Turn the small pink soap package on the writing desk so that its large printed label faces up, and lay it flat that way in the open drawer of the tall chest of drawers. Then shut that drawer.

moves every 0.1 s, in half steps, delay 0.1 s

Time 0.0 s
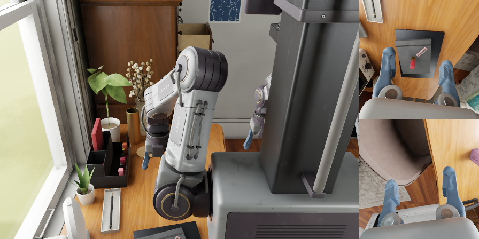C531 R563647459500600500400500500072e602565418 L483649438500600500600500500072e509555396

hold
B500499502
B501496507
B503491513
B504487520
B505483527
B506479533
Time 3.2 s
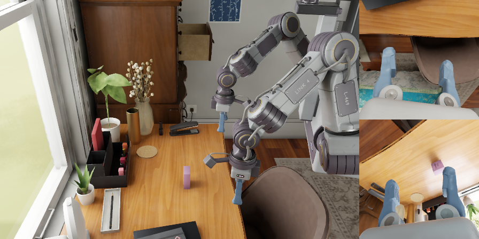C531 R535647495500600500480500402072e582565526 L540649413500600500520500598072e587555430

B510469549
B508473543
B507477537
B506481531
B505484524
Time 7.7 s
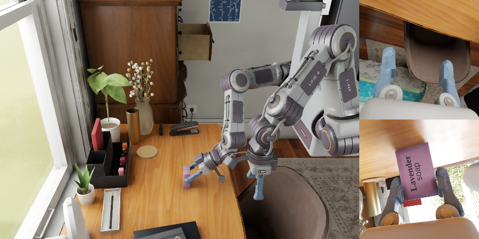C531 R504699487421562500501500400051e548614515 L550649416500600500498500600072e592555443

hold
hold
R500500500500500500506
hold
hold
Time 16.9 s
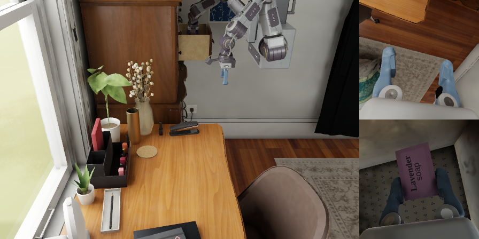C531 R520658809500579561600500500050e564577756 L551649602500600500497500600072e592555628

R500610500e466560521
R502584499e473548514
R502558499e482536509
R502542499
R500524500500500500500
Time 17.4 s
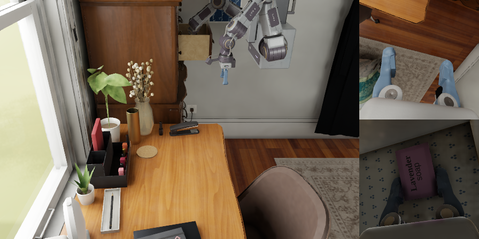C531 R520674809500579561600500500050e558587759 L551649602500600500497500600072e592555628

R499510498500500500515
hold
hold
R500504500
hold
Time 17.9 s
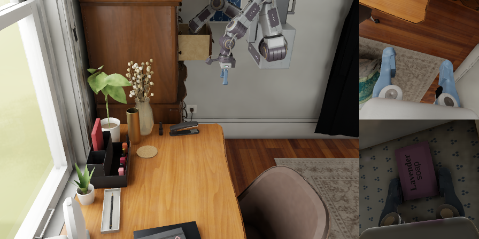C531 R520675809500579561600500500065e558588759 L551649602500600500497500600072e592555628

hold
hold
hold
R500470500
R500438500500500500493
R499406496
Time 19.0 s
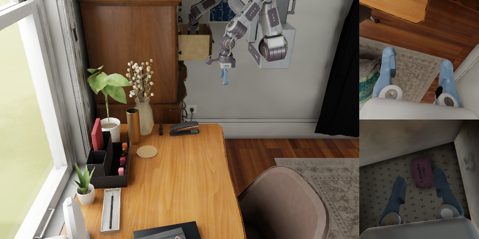C531 R521644806499579561600501501035e569571754 L551649602500600500497500600072e592555628

R525388485495500514500e574444489
R536406486492500523500e594446502
R531442492491500519500e570454481
R517472495494500510500e525466448
Re488478423
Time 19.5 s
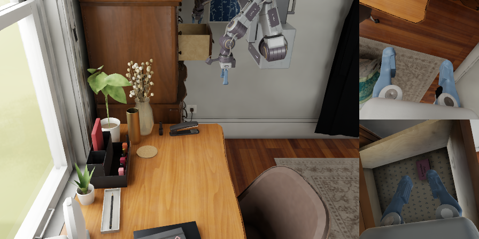C531 R526627804490581558599512501023e582560749 L551649602500600500497500600072e592555628

R502498499e471490415
Re465500414
Re460508420
Re455518425
Re452526430
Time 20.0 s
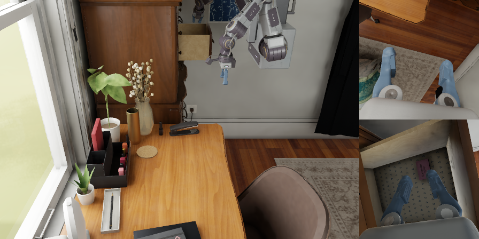C531 R527626804490581558599512500023e574560731 L551649602500600500497500600072e592555628

Re450534437
R501498498499500502495e452538446
R517494495493498514500e485514467
R536488495489498528491
R552488494485498537500
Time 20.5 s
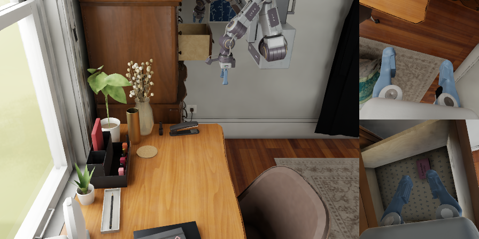C531 R530625803481582555598522500014e569565721 L551649602500600500497500600072e592555628

R557494495482498542494
R559500497482498542500e566460524
R559502497482498542500e559468526
R557502497482498542500e553474529
R557502495482498542496e551478536
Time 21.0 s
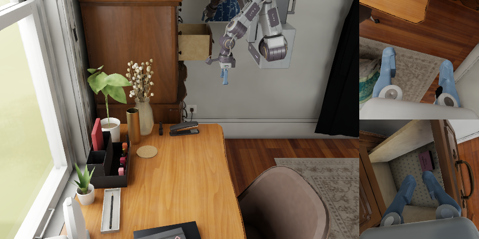C531 R543625802455578544586552497009e582556726 L551649602500600500497500600072e592555628

R557504497482498542500e551482544
R557508497482498542493e552486554
R557522497482498542500e546494572
R553538496484496540500e536504590
R532564497489498530500e498522602
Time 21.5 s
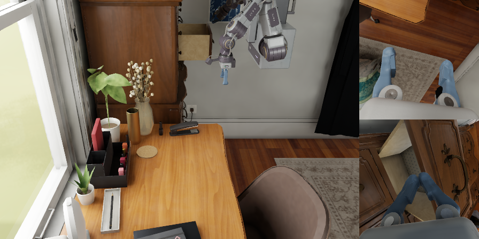C531 R554628802433566534568573491000e593554739 L551649602500600500497500600072e592555628

R508584500494498518500e457542601
R477578500e423552575
R454556500499500502500e417548537
R432530500
R413514501
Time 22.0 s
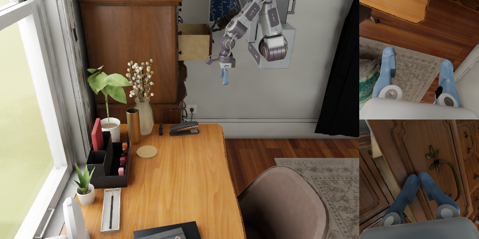C531 R550642802428562532562578489000e580563752 L551649602500600500497500600072e592555628

R394504499
R380500499500500500500
R375498496
R375498496
R375496496
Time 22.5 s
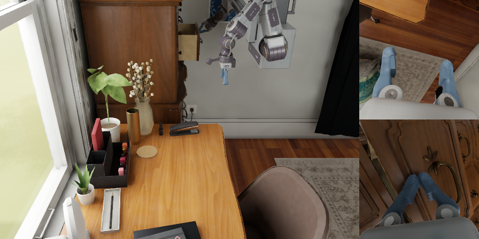C531 R526643802428562532562578488000e566568743 L551649602500600500497500600072e592555628

R375496496
R379496497
R387496497
R408496496
R431496496
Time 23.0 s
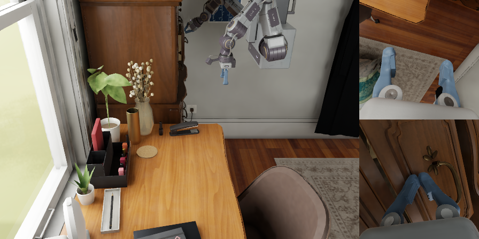C531 R502643802428562531562577488000e558575739 L551649602500600500497500600072e592555628

R448496498
R458496497
R468496496
hold
R498502501500500500510
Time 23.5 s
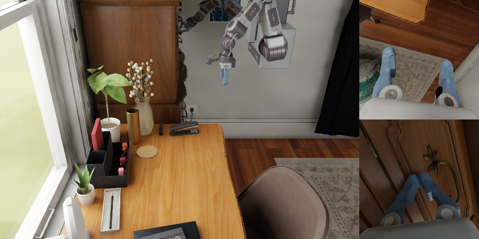C531 R496643802428562532562578488000e557577739 L551649602500600500497500600072e592555628

R498502501500500500505
hold
hold
R496498501
R508496500
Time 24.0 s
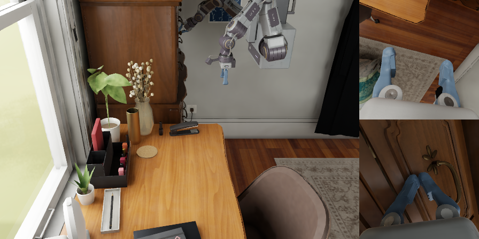C531 R497643802428562531562578488000e557577739 L551649602500600500497500600072e592555628

R531492498
R559488495500500500511
R580484491
R590478486499500498540
R592470481500500500540
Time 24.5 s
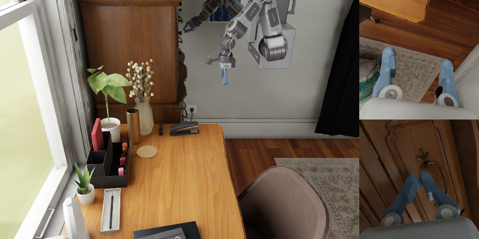C531 R511640800428562532562578489012e561571737 L551649602500600500497500600072e592555628

R586466479500500500540
R575468480500500500540
R556476485499500498540
R533486491499500498537
hold
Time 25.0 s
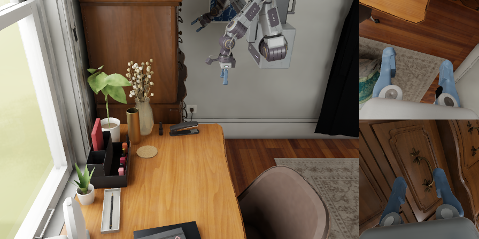C531 R524634797428562532562578489052e569564734 L551649602500600500497500600072e592555628

hold
hold
hold
hold
hold
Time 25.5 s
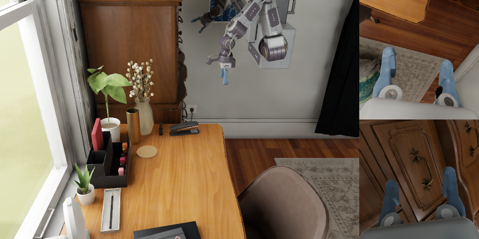C531 R524634797429562532562577488072e569564734 L551649602500600500497500600072e592555628

hold
hold
hold
hold
hold
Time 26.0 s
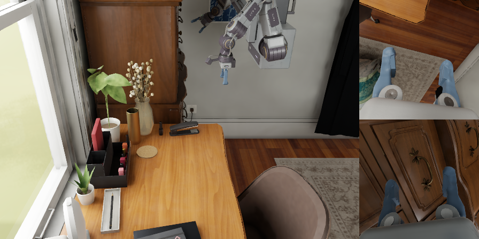C531 R524634797429562532562577488072e569564734 L551649602500600500497500600072e592555628

done
